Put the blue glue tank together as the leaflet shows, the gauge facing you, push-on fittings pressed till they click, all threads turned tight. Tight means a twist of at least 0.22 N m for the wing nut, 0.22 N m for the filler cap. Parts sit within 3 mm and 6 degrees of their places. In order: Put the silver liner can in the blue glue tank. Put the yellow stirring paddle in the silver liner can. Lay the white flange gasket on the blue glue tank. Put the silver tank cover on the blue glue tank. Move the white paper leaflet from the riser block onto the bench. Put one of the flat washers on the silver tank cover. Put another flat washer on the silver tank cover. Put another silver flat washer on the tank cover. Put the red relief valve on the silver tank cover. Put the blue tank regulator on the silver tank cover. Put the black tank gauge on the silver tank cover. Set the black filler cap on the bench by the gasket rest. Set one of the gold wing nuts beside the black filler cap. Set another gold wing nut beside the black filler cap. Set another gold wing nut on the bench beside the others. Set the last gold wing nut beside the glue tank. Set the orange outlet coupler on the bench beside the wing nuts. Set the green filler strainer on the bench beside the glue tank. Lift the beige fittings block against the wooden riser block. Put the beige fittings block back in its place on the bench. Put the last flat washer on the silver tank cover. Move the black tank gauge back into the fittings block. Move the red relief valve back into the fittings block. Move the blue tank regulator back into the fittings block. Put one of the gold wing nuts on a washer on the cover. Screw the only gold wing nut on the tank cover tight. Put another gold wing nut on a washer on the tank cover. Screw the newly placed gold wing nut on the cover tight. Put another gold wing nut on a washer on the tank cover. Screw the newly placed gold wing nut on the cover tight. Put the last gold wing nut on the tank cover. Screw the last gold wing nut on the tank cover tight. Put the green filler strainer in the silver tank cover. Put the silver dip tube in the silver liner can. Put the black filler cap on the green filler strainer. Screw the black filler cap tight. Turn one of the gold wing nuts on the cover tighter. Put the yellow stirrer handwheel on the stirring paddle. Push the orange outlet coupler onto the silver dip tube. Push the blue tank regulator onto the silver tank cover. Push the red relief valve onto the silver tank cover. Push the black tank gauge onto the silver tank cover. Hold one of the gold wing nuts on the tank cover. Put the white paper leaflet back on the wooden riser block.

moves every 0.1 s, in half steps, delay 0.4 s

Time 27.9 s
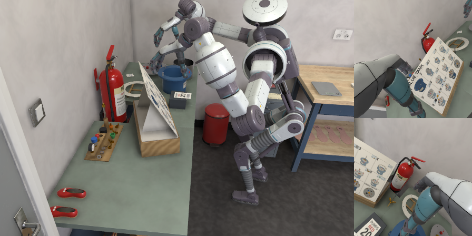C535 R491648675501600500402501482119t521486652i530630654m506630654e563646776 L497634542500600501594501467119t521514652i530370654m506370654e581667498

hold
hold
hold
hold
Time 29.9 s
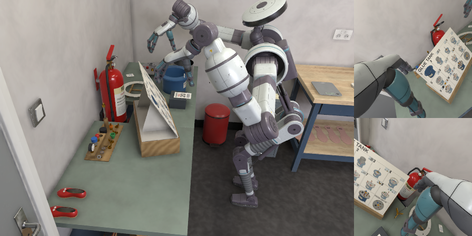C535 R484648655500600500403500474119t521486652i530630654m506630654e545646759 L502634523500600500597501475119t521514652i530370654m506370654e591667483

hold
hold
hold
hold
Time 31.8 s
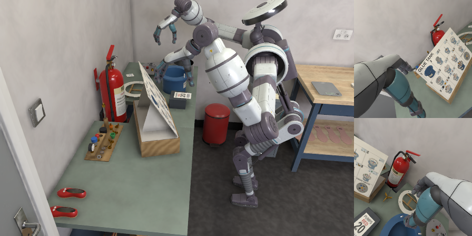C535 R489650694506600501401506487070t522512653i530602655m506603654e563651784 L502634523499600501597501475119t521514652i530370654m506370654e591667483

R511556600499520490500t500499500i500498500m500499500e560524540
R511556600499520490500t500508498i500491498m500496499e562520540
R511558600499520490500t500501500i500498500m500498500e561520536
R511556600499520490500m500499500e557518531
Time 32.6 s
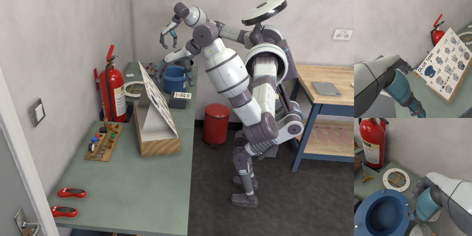C535 R494671733519598497403519512036t522528653i530584654m506586654e589661803 L502634523499600501597501475119t521514652i530370654m506370654e591667483

R513558600499512494500
R513560600499510496500
R512562596500508498500
R510564588500508498500
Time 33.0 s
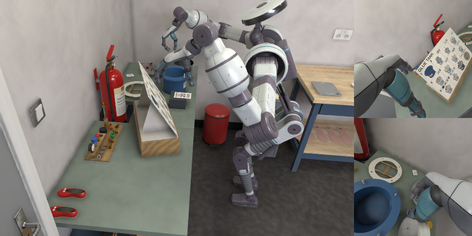C535 R497682753525597493406526524029t522534652i530582654m506584654e601664809 L502634523499600501597501475119t521514652i530370654m506370654e591667483

R508560564500506498500e535508509
R506552538501504498500e522506505
R502532514e509504502
hold
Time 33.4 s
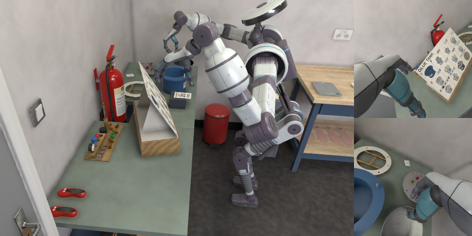C535 R500694774528596490410529531034t521531653i530585654m506585655e613668813 L502634523499600501597501475119t521514652i530370654m506370654e591667483

R500502500
hold
hold
hold
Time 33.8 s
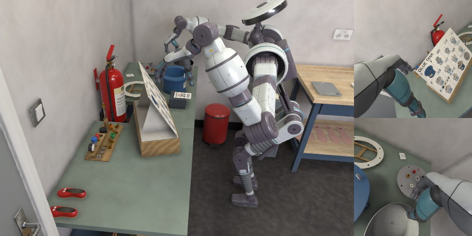C535 R501706786529595489411531534034t521531653i530585655m506585655e617669814 L502634523499600500597501475119t521514652i530370654m506370654e591667483

R501520498498502500500
R503540497
R505554497
R504552499
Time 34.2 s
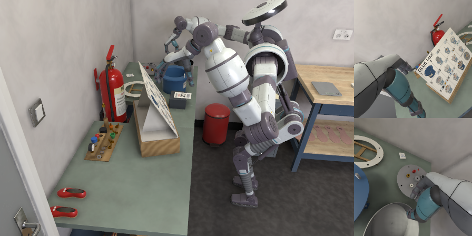C535 R501707786529595489411531534034t521531653i530585655m506585655e618669814 L502634523500600500597501475119t521514652i530370654m506370654e591667483

R502546500
R500536500
R500520498
hold
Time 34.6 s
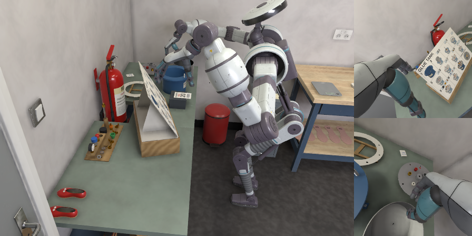C535 R502714785529595488411531535034t521531653i530585655m506585655e619671814 L502634523500600501597501475119t521514652i530370654m506370654e591667483

hold
Rt500502500i500499500m500498500
Rt500505500i500495500m500494500
Rt500505500
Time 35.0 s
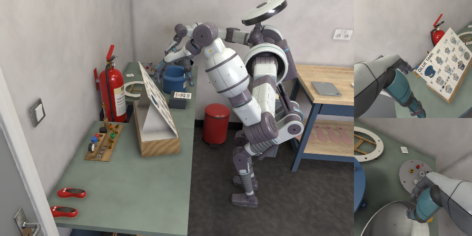C535 R502721785529595488412531535034t521531653i530585655m506585655e620674814 L502634523500600500597501475119t521514652i530370654m506370654e591667483

Rt500505500i500495500m500494500
Rt500504500i500495500m500494500
Rt500504500i500495500m500494500
Rt500504500i500495500m500494500
Rt500504500i500495500m500494500
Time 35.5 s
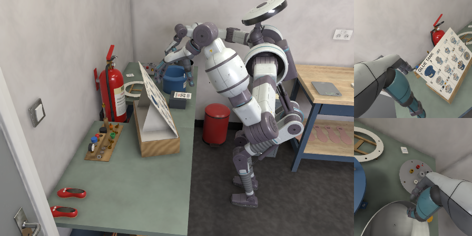C535 R502721785529595488411531535025t522535653i530581655m506580655e620674814 L502634523500600500597501475119t521514652i530370654m506370654e591667483

Rt500504500i500495500m500494500
Rt500504500i500495500m500494500
Rt499504500i500495500m500494499
Rt499504500i500495500
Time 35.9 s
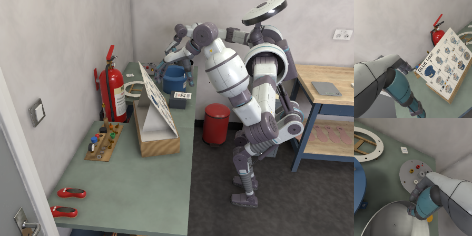C535 R502721785529595488411531535015t522539653i530576655m506574655e620674814 L502634523500600500597501475119t521514652i530370654m506370654e591667483

Rt500504500i500494500m500499499
Rt500505500
Rt500501500i500499500m500499500
Rt501511496i500493496m500496498
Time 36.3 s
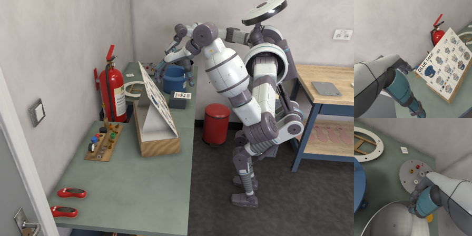C535 R502721785529595488411531535003t521544653i530569655m506566655e620674814 L502634523500600500597501475119t521514652i530370654m506370654e591667483

Rt502521492i499486494m501492497
Rt504528488i499481491m501490495
Ri499482492
Rt503527488i500482492
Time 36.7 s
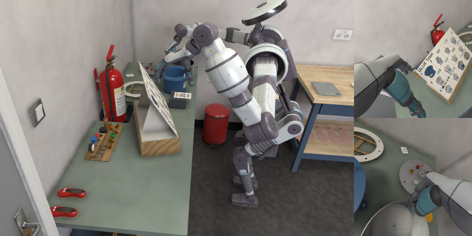C535 R502721785528595488411531535000t521546654i530566655m506566655e620674814 L502634523500600500597501475119t521514652i530370654m506370654e591667483

hold
hold
hold
hold
R500498502
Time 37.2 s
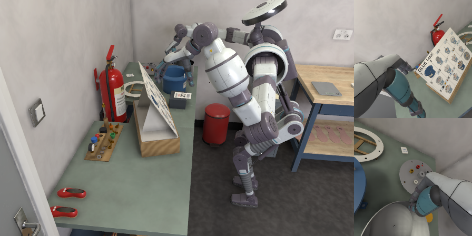C535 R502721785528595488411531535000t521548653i528564654m506564654e620674814 L502634523500600500597501475119t521514652i530370654m506370654e591667483

hold
hold
hold
R500472500
R501442498e492478502
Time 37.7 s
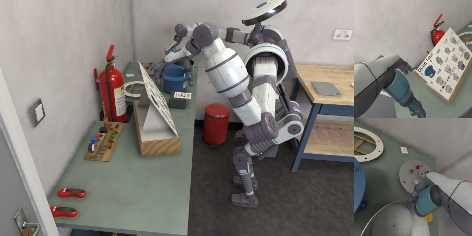C535 R502721785528595489411530535000t522548653i532564654m506564654e620674814 L502634523500600500597501475119t521514652i530370654m506370654e591667483

R506412492500496498500e493468504
R512398484500492498500e488464503
R519390470500488498500
R522388459499484496500
R522392449499480496500
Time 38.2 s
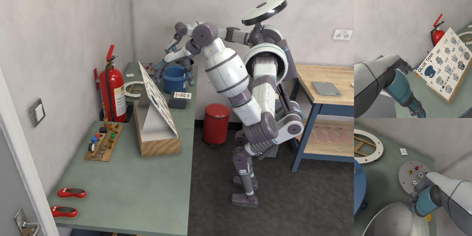C535 R502716785528595488411530535000t522548653i532563654m506564654e620672814 L502634523500600500597501475119t521514652i530370654m506370654e591667483

R517394444499476496500
R508398436499474496500
R499398432499470496500e445468485
R489402426499468496500t504528488m500490495e430466479
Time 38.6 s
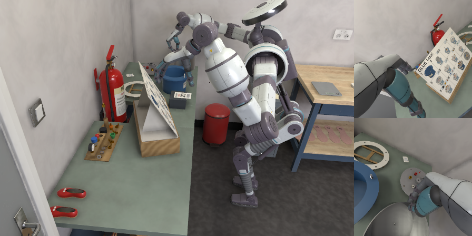C535 R506695780529595491409530528000t522548653i532563654m506564654e619666815 L502634523500600500597501475119t521514652i530370654m506370654e591667483

R478408423499470496500e420466471
R466418418499472496500e408470462
R455424414500474498500e411454459
R444444411500476498500e416446455
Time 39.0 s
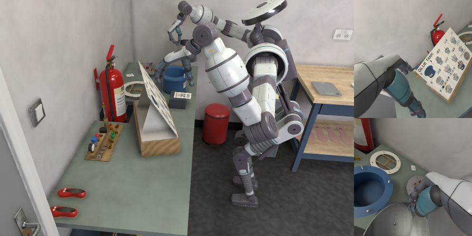C535 R508674768530595497405530511000t522548653i532563654m506564654e611660813 L502634523500600500597500475119t521514652i530370654m506370654e591667483

R437458409500480498500e414454448
R435490407500484498500e418480447
R438522411500488498500
R448554420
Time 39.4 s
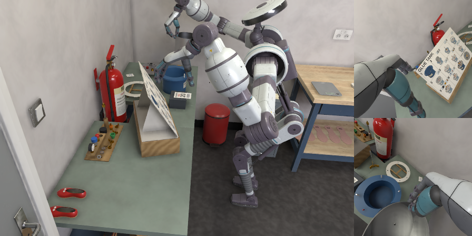C535 R502657752531595503405531491000t522548653i532563654m505564654e594653807 L502634523500600500597500475119t521514652i530370654m506370654e591667483

R464574433
R485580456
R496566478500500500500
R502538493
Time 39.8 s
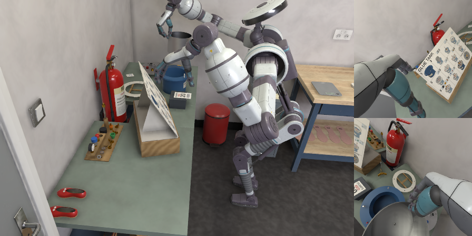C535 R489654734531595506407531480000t522548653i532563654m505564654e577647796 L502634523500600500597500475119t521514652i530370654m506370654e591667483

hold
hold
hold
R499500480500500500500e495496495
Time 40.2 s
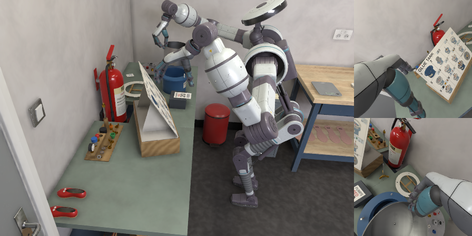C535 R484669723531595507407531479000t522548653i532563654m505564654e573655792 L502634523500600500597500475119t521514652i530370654m506370654e591667483

R498506461500500502500m502490495e489498490
R497526455501500504500
R498546468
R500550484500500500500
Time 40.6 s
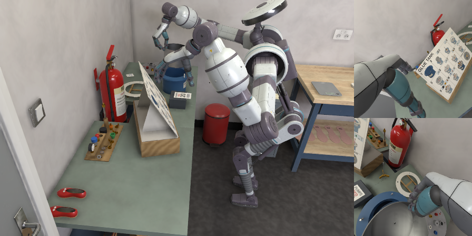C535 R484671723530595507407531479000t522548653i532563654m505564654e573656792 L502634523500600500597501475119t521514652i530370654m506370654e591667483

R499542496
R500532502
R502526501
R504512501
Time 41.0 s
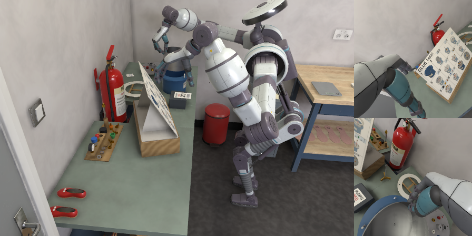C535 R484676716528596507406528479000t522548653i532563654m506564654e571658791 L502634523500600500597501475119t521514652i530370654m506370654e591667483

R506504500
R509500502
R509500502
R504504501501500498500
